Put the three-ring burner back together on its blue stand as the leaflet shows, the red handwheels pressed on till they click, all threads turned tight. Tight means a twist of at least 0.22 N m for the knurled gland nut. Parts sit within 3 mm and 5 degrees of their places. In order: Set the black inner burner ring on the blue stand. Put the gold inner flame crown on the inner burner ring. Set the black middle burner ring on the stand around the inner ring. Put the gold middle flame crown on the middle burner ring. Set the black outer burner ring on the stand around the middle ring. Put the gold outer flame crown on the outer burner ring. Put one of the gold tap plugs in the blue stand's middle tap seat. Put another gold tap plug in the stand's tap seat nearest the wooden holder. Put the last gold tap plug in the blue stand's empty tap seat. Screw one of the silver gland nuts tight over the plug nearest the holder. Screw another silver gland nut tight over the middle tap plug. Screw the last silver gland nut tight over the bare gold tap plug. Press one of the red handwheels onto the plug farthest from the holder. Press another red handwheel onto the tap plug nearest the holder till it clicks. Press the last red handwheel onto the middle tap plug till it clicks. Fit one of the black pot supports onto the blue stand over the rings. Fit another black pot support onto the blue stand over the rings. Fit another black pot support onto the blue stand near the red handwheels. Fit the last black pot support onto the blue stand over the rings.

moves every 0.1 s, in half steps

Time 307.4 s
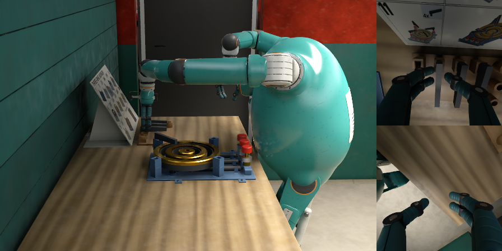C516 R543621774500600500421500561039t500471645i512527647m488527647e580567839 L455642738496600500497500600018t500518645i512483647m488483646e493576673

L499514498t500495500i500505500m500505500
Lt500495500i500505500m500505500
Lt500495500i500505500m500505500
Lt500501500i500502500m500505500
Lt500490495i500508496m500508496
Lt500478489i500517492m500516492
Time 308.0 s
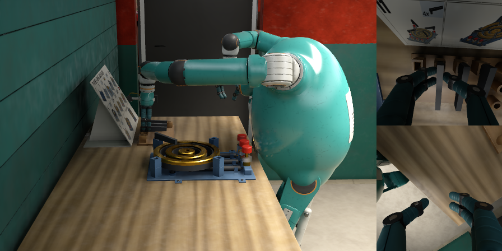C516 R543621774500600500421500561039t500471645i512527647m488527647e580567839 L454643738495600500497500600008t500514645i512489646m488489646e493577673

Lt500470482i500523488m500522488
hold
Lm500522489
hold
L500496500
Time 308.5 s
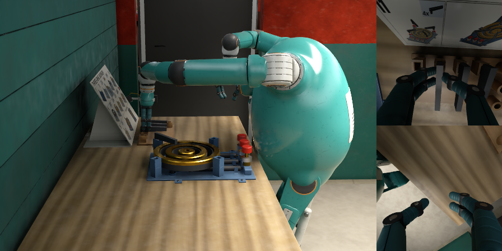C516 R543621774499600500421500561039t500471645i512527647m488527647e580567839 L454643738495600500497500600005t500512644i512489646m488489646e493577673

L500490500
L501478502
L501464502
L500450500
L500442500
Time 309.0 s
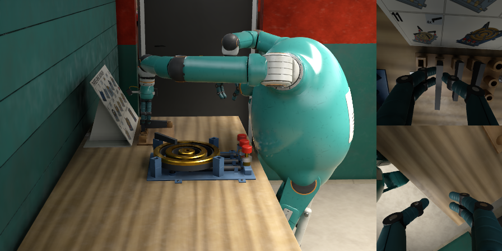C516 R543621774499600500421500561039t500471645i512527647m488527647e580567839 L454634738495600500497500600005t500512644i512489646m488489646e492573672

L500442500500500500500
L498450501
L498466501
L500482500
hold
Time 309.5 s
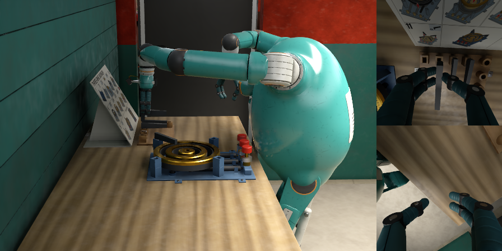C516 R543621774500600500421500561039t500471645i512527647m488527647e580567839 L454625738495600500497500600005t500512644i512489646m488489646e492568672

hold
L500498500
hold
B500500501
B498502508
B495505520
B491508535
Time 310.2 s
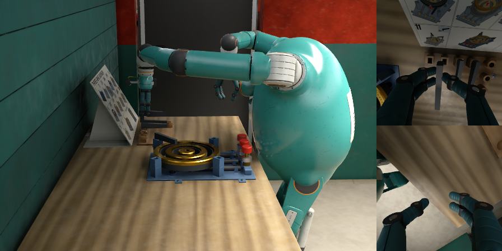C516 R541621772500600500419500559039t500471645i512527647m488527647e577567837 L454625734495600500494500600005t500512644i512489646m488489646e494568669

B487511549
B484514560
B482515567
B481516572
B481516574
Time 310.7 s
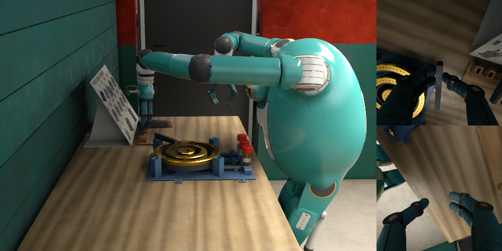C516 R533621746500600500407500537039t500471645i512527647m488527647e554567821 L458625687495600499469500595005t500512644i512489646m488489646e510568638

B481516573
B482515568
Lt500473484m500523488 B485514559
B488511549
B491508536
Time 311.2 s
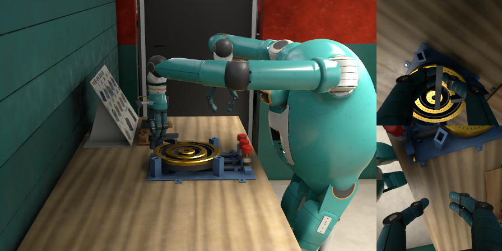C516 R532621722500600500401500516039t500471645i512527647m488527647e534567798 L472625647495600498449500586005t500512644i512489646m488489646e535568610

B494505522
hold
hold
hold
hold
